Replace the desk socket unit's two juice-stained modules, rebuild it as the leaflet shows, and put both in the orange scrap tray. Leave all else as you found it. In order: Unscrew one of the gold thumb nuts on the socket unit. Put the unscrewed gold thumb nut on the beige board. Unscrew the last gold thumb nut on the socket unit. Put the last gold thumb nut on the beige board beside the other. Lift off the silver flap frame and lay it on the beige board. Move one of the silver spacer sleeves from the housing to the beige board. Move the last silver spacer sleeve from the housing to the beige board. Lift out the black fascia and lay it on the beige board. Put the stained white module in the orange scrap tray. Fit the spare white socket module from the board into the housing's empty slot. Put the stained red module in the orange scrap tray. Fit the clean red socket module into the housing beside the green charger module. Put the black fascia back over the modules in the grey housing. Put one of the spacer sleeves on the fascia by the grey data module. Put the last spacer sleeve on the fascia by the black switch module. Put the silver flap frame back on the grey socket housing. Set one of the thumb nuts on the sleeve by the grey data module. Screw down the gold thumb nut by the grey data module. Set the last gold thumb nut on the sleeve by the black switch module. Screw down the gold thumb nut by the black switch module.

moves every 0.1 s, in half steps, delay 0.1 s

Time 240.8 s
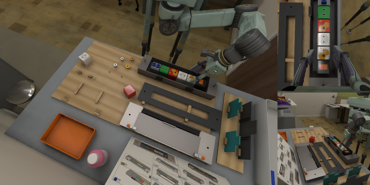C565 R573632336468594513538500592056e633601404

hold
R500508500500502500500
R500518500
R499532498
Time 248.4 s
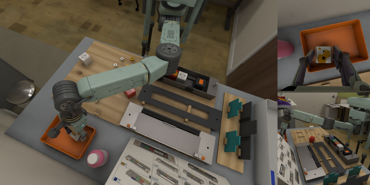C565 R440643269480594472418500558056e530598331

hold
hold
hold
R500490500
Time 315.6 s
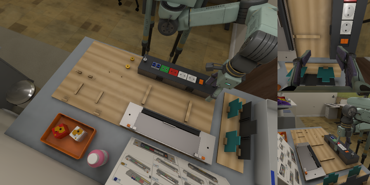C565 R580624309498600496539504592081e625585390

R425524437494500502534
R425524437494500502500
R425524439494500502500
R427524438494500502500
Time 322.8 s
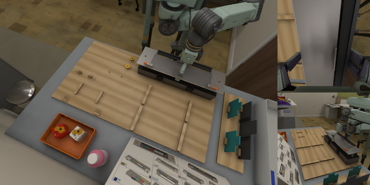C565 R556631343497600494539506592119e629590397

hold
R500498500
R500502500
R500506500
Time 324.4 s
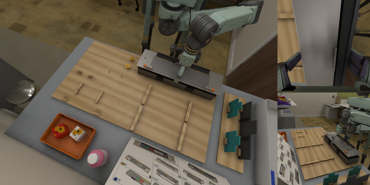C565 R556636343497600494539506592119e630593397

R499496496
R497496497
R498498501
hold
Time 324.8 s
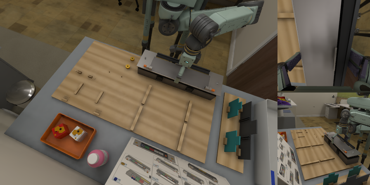C565 R556636343498600495539506592119e630593397

R500502500
R500502500
hold
R500500500
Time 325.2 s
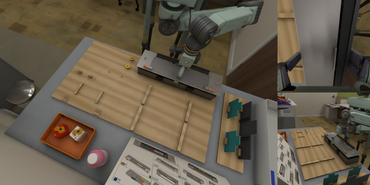C565 R556637343497600494539506592119e630593397

hold
hold
R500496500
hold
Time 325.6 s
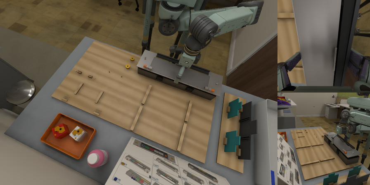C565 R556637343497600495539506592119e630593397

hold
hold
R500500500500500500510
hold
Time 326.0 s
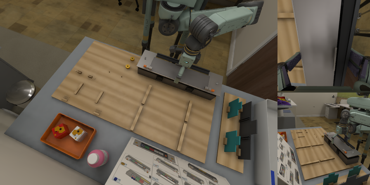C565 R556637343497600495539506592119e630593397

hold
hold
hold
hold
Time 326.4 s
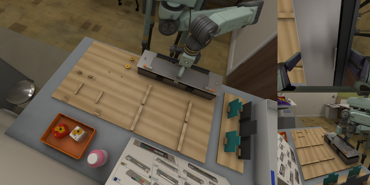C565 R556637343497600494539506592120e630593397

R496504501494500502500
R492506501489500504500
R490506502489500504500
R490502502491500504500
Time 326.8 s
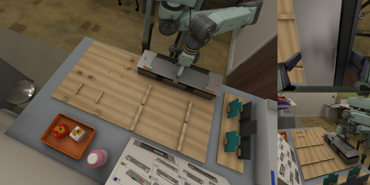C565 R555637343496599489538511592120e631594398

R493496503491500504500
R495492504493500503500
R500486504
R502480506
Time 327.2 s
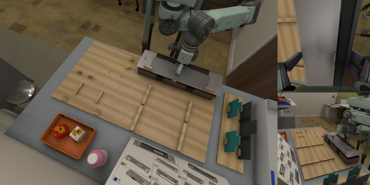C565 R553637344494598484538517591120e631596401

R502476506
R501472502
R500466500
R496460501500498500460
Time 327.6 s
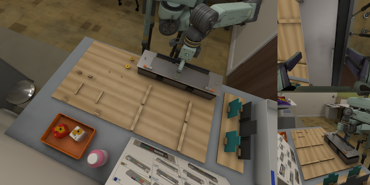C565 R553630344494599484538517591120e631593401

R474458506503490501460
R447458512505480502460
R420468520507470502460e461444438
R404482524508466503460e455468404
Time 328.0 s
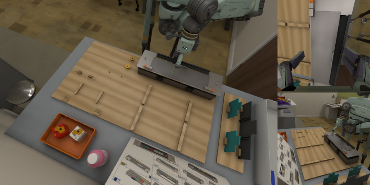C565 R546622346494599485528516595105e627586398

R398494524508466503460e447484383
R396500525510466503460e434488377
R399502526509468501460e423490382
R395504527507466502463e411494384
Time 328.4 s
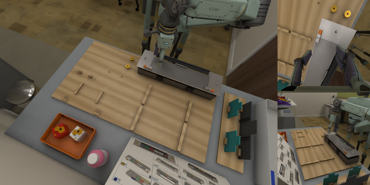C565 R525621351497599490504510599069e616580376

R397504526505466502500e404498393
R397504526507466502500e393504397
R402508524507468502500e394510412
R410518523507468502500e399516427
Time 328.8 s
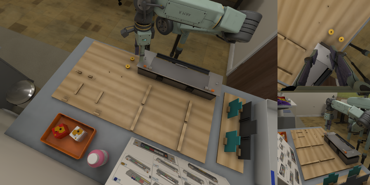C565 R503622357499600494480505598036e595579353

R434544517506468500500e426522447
R459570511506468500500e457524467
R478576504504472500500e477544468
R488564502503478501500e485548472
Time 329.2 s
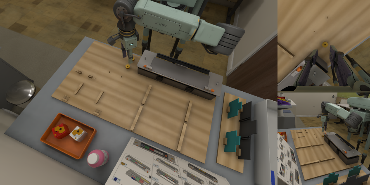C565 R491632360501600499458501591036e579582342

R494546502503488501500
R498526501
R500512500
hold
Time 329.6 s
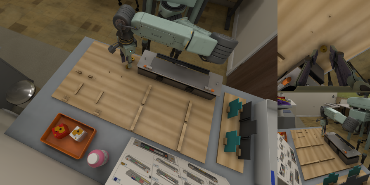C565 R490640361500600500451500587036e576589338

hold
hold
hold
R500506500
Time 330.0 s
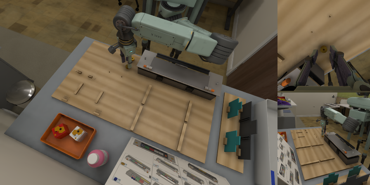C565 R490641360500600500451500587036e577589338

R500514500
R501524497
R499530498
R500528500
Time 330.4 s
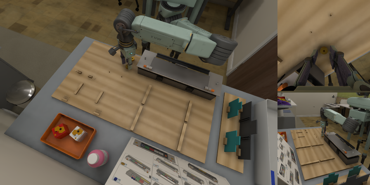C565 R490644360500600500451500587036e577590337

R500520500
hold
R500502500
hold
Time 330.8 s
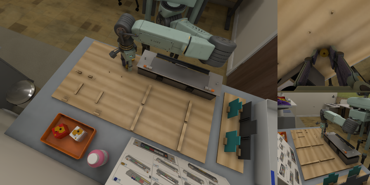C565 R490648360500600500451500587036e577592337

R500500500500498500485
hold
R500500500500500500500
hold
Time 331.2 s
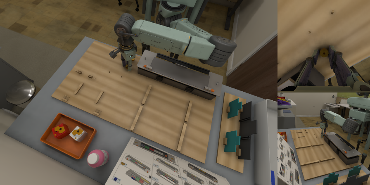C565 R490648360500600500450500587027e577592337

hold
hold
R500500500500500500497
hold
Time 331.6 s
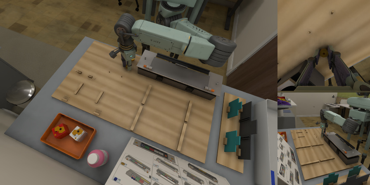C565 R490648360500600500451500587023e577592337

hold
hold
hold
R500492500
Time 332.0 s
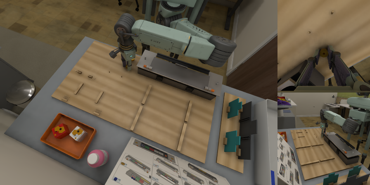C565 R490648360500600500451500587023e577592337

R500480500500498500500
R506456500500492500500
R511432500500484500500
R515410501500478500500
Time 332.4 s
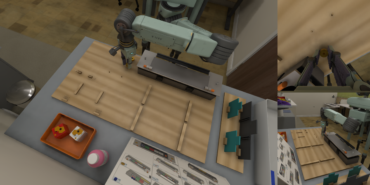C565 R490641360500600500447500585023e577590338

R522400502500474500500
R541408501500472500500
R560424501499472498500
R577460501501474497500e568504538
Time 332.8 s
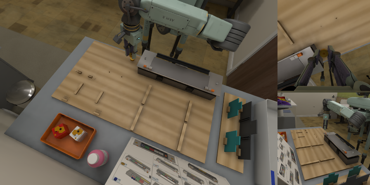C565 R497622361499600499432500574023e583581345

R582494501502476499500
R565518501502482499500
R541526501499488498500
R520524501499494498500
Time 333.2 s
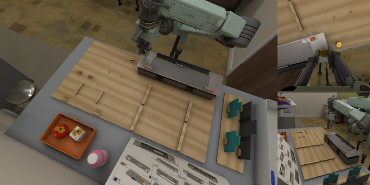C565 R512621361499600500422500563023e598584352

R506518500
R500510500
hold
hold
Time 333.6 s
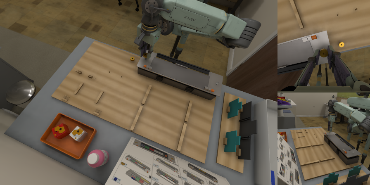C565 R513624361500600500421500561023e600585354

hold
R500502500
R500504500
R500508500
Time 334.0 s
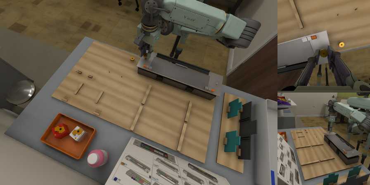C565 R513624361500600500421500561023e600585353

R500510500
R500510500
R500510500
R500510500
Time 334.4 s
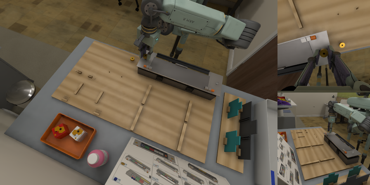C565 R513626361500600500421500561023e600586353

R500508500
R500506500
hold
hold
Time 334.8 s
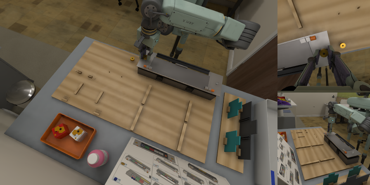C565 R513628361500600499421500561023e601587353

R500502500502544499500
R500502500500588500500e490534474
R500502500500610500500e496516489
R500502500500612500500e499502498
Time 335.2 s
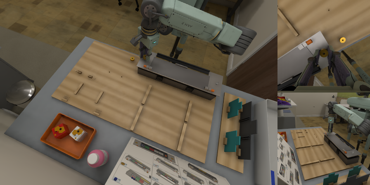C565 R513628361500600500451500587023e599591350

R500502500500610500500e501500502
R500502500500610500500e499504498
R502502499500612500500e497504499
R502502499499612498500e499504496
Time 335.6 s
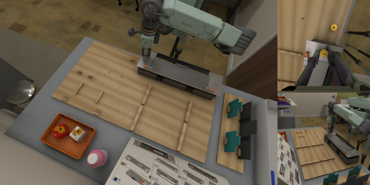C565 R513628361500600500528500596023e599591350

R502502499499612498500e502500499
R502502499500610500500e501496504
R502502499500608500500e501500502
R502502499500610500500e499498503
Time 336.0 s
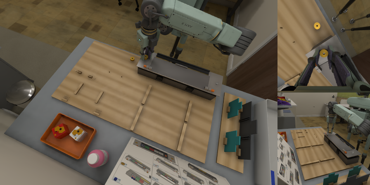C565 R513628361499600500589500546023e599591350

R502502499499610498500e502492506
R502502499497610499500e501498502
R501502497500608500500e500502500
R501502497500612500500e499504498
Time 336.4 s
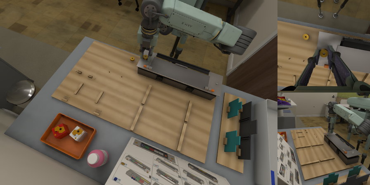C565 R513628361500600500595500468023e599591350

R501502497500610500500e499502498
R501502497498610501500e492514490
R499502498498610501500e492520486
R499502498500602500508
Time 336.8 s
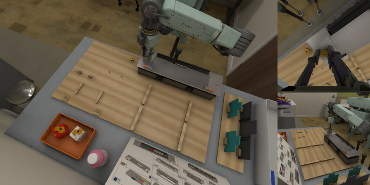C565 R513628361500600500543501410023e599593349

R499502498500564500500e485530478
R499502498500524500500
hold
hold
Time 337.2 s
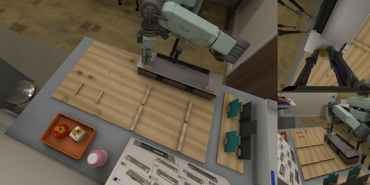C565 R513628361500600501505501400031e597598345

hold
R500500500498454501500
R500500500500410500500e526438546
R501498502500388500500
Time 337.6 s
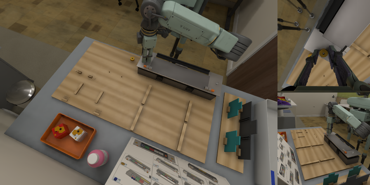C565 R513628361500600500527500404031e598596347

R500498500500386500500
R500500500500386500500e513452540
R499500498500386500500e508484514
R500500500501390502500e502504499
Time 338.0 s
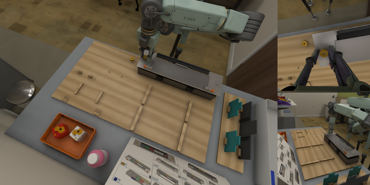C565 R513628361500600500589500454031e602581357

R500500500501388502500e503502501
R500500500500386500500e500500500
R500500500500388500500e499504496
R500500500500386500500e501498502
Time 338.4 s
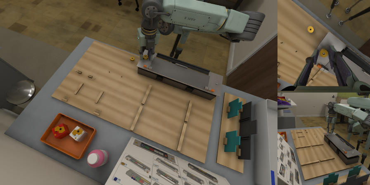C565 R513628361500600500590500543031e602582357

R500500500500388500500e501496504
R500500500500388500500e499502498
R500500500500386500500e499502498
R502500499500386500500e501498502
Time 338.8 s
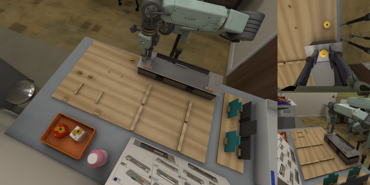C565 R513628361500600500540500591031e602581358

R500500500500386500500e500500500
R500500500500386500500e499504496
R500500500500388500500e500500500
R500500500500386500500e500500500
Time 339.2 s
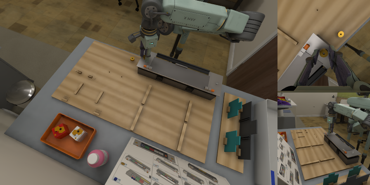C565 R513628361500600500460500592031e602581358

R500500500500388500500e499504496
R500500500500388500500e501498502
R500500500500386500500e501494504
R500500500500386500500e500500500
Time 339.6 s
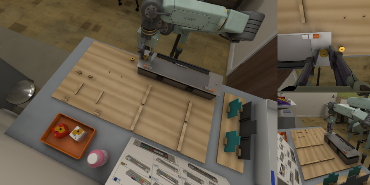C565 R513628361500600500406500534031e602581358

R500500500500388500500e500500500
R500500500500388500500e501498502
R500500500500386500500e503500501
R500500500500388500500e502488512
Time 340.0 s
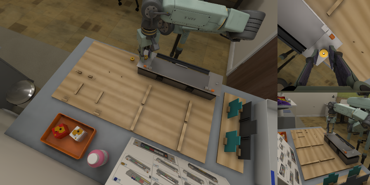C565 R513628361500600500411500454031e602581358

R500500500500394500500e504484516
R500500500500434500500
R500500500500474500500
hold
